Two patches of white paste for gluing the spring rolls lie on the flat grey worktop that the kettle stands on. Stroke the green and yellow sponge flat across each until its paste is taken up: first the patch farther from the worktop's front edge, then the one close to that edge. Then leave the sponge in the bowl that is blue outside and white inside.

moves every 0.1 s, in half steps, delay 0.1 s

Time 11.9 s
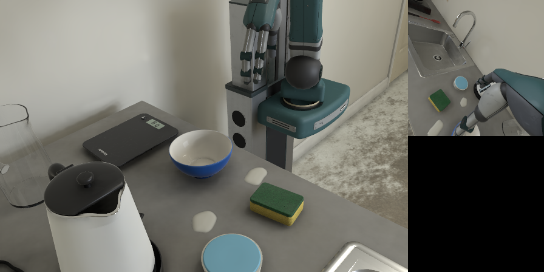C533 R522570418501600500459500409096t515488623i521606624m504606625e564544524

hold
R500506500498504499500
R500514500493508495500
R503524499488516492500
R503536499483522488500
R503544499480526484500
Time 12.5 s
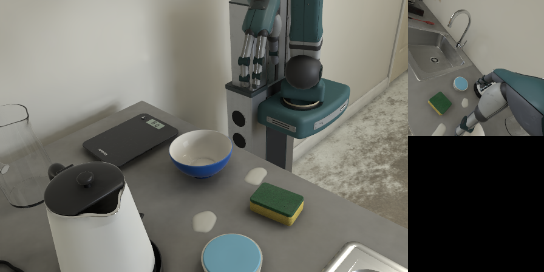C533 R522574417505600493452497413096t515488623i521606624m504606625e565544526

R503544499478526484500
R503546497478524484500
R503550497478524484500
R502554494480524484500
R501558492480522484500
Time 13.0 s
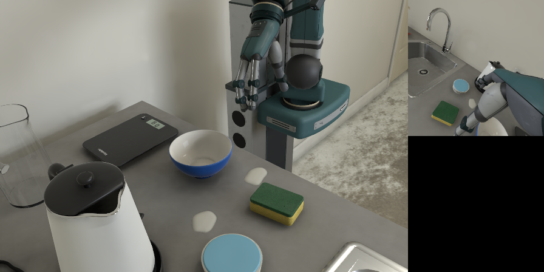C533 R524588416516594470430489429096t515488623i521606624m504606625e569543535

R500570487480520484500
R500580483480520484500
R497586478482516485500
R494586475487512489500
R494576476492508493500
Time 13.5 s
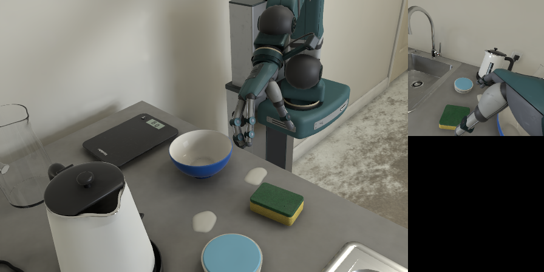C533 R524606411522586454419489442096t515488623i521606624m504606625e568543533

R495560479
R496542486498502499500
R497524490
R499510497500500500500
hold
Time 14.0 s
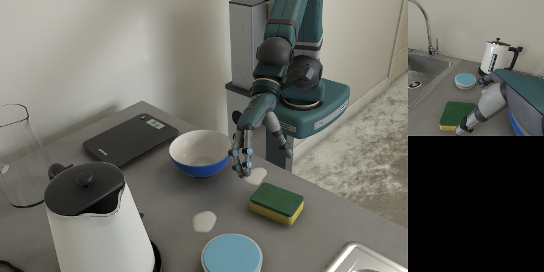C533 R523618406523584450418489444096t515488623i521606624m504606625e565544526

R500500500
hold
Rt500501500i500499500m500499500
R502508494t500505501i500495501m500495500
R507522487500498500500t500504501i500496501
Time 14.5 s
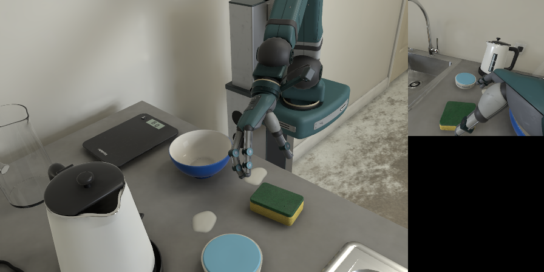C533 R523618406523584451418490444096t515490624i521603625m504605625e565544525

R512540479500496500500t500506502i500495501m500499500
R516552472500494500500t500501500i500499500m500499500
R516556472
R512554477500496500500
R510550484t500499500i500501500
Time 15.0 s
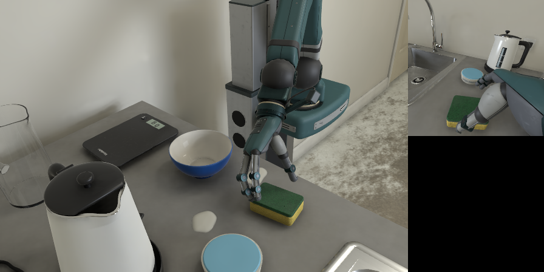C533 R526631400525584452420490441093t515493624i521600625m504602625e561546515

R508544490500498500500
R505532493
R503520497
R501510498
hold
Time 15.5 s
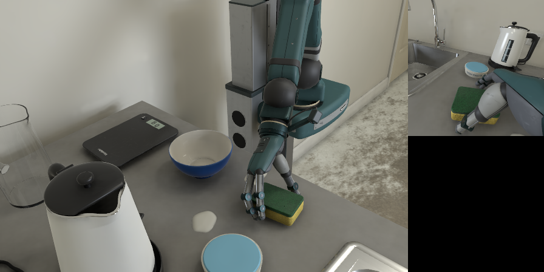C533 R527639398525584452421490440094t515493624i521601625m504602625e560548510

hold
R500500500
Rt500501500i500499500m500499500
Rt500512500i500487500m500488500
hold
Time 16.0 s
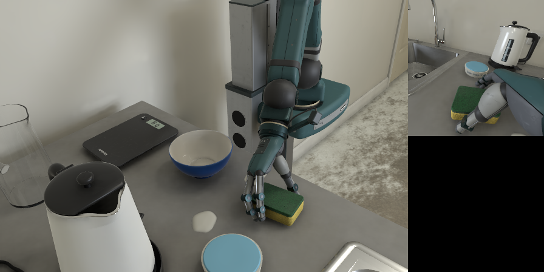C533 R527639398525584452421490440086t515496625i521596626m504598625e560548510

Rt500510500i500489500m500488500
Rt500510500i500496500m500489500
Rt500504500i500495500m500495500
Rt500503500i500496500m500495500
Rt499503500i500496500
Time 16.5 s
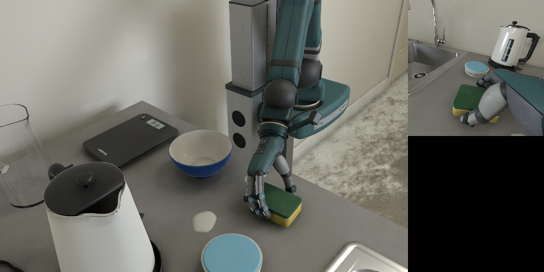C533 R527639398525584452421490440063t516507625i521584626m504585626e560548510

hold
hold
Rt500504500
hold
hold
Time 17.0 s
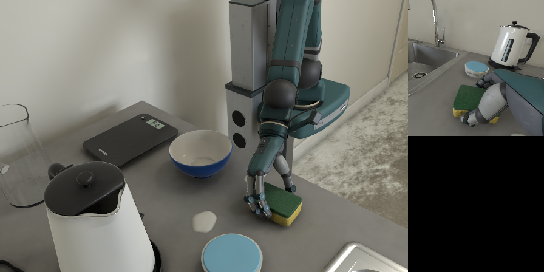C533 R527639398525584452421490440060t515508625i521582626m504584626e560548510

Rt500502500i500498500
Rt500505500i500496500
Rm500497500
hold
Rt500505500i500497500
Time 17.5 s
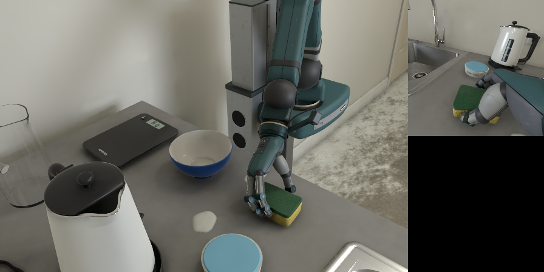C533 R527639398525584452421490440058t515509625i521580626m504583626e560548510

Rm500497499
hold
R496490501t500505499i500497499m500497499
R487474502500502500500
R470460502500506500500t500506500i500497500m500497500
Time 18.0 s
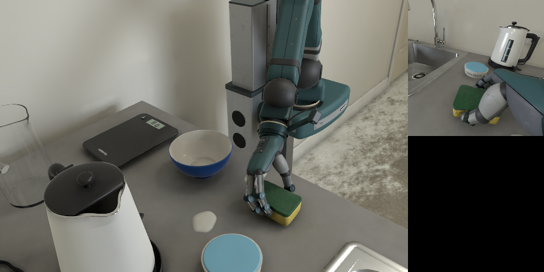C533 R526637398525584452420490441054t515510624i521578625m504581625e560547511

R453452502500510500500i500497500m500496500
R435464503500512500500
R422484504499514502500t500506500i500497500
R424504505499514502500i500497500
R437512503497512501500m500497500
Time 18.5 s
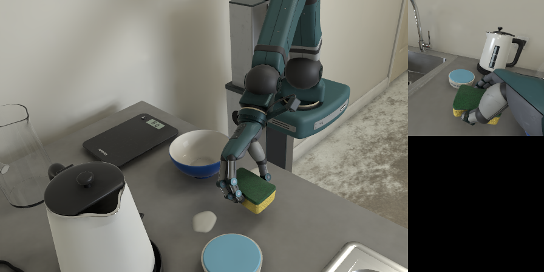C533 R512630399520584450415489448052t515512625i521578625m504580625e558547512

R458514504500508500500i500497500
R473512503
R487506502500502500500t500506499
Ri500497499m500497499
R497500501
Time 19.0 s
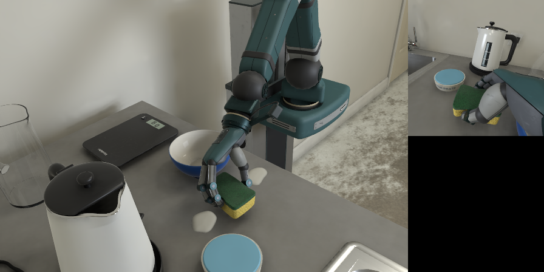C533 R504632399518584448412489453050t516513624i521577625m504579625e555549509

Rt500506500i500497500m500496500
Ri500497500m500497500
R496508499
R493520495i500496500
R489532494500502500500
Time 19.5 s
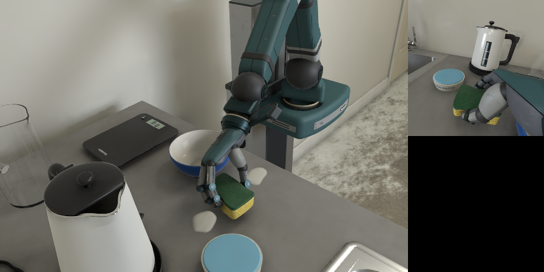C533 R503634399517584448412489453049t516513625i521576625m504578626e554549508

R487538493t500506499m500496499
R481528489499502502500
R472514484499502502500
R466504482498504499500t500507500
R462502480498504499500t499507500
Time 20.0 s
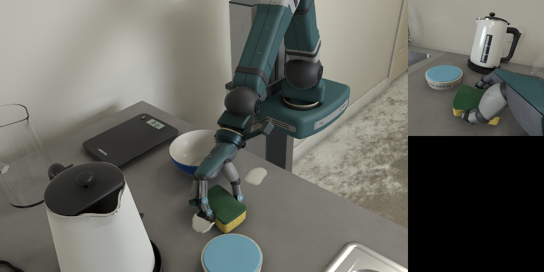C533 R497640395516583447411489455048t517513624i521575626m504576625e550552502

R461502480500504500500
R459502479499504502500i500497499
R459502479499504502500
R461502480499504502500
R461502480
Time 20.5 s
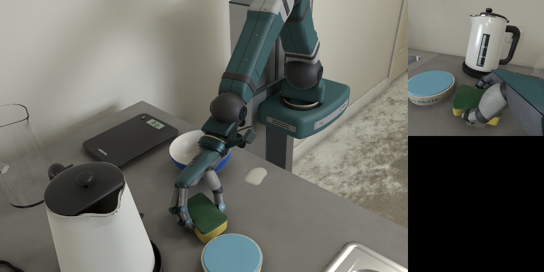C533 R488640390514583447410488458047t517513625i521574625m504576625e546556498

R461502480497504501500
R473490482
R493468483500500500500
R514444486500496500500
R526432492
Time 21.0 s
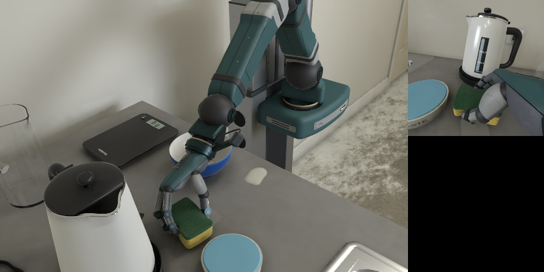C533 R483634385514583446410488459047t516514624i521574625m504576625e544558495

R538438507500496500500
R554450528500494500500
R568468548502494501500
R573486562503494499500
R573496568503494499500
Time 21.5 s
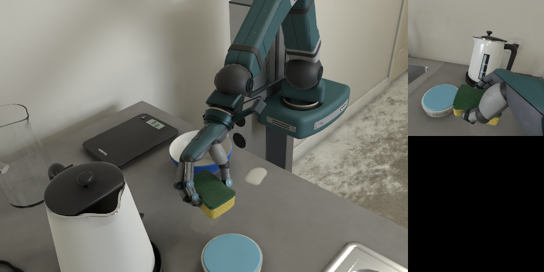C533 R495623392516583447412488455047t516514624i521574625m504576625e551551504

R575500571503494499500
R576500574503494499500
R576502574503494497500
R574504573503494497500
R570506572503492499500
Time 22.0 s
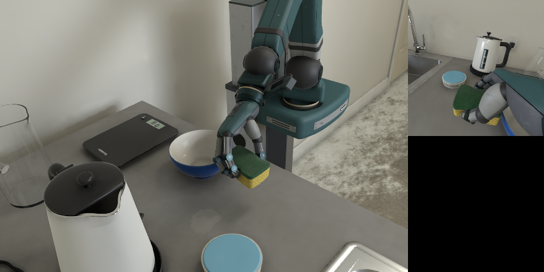C533 R514623411519584449414490450047t516514624i521574625m504576625e563545523

R560514570503494499500
R545526569
R527534561503500497500
R512536549503502499500
R502530535503504499500
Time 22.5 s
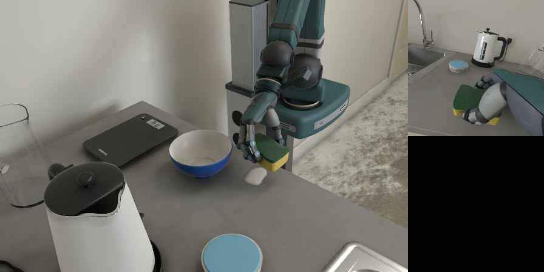C533 R526628428521584450415491449047t516514624i521574625m504576625e571544539

R499520521
R499510510
hold
hold
R498502499
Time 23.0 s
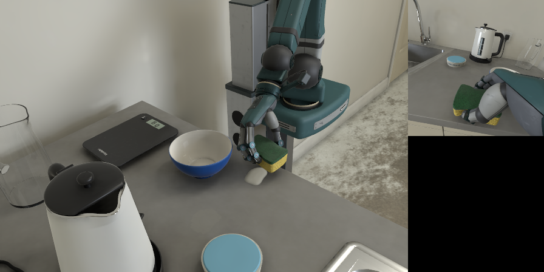C533 R526632432520585451414491450047t516514624i521574625m504576625e572544541

R498514499
R500526500
R500534500
R499536497
R495524483
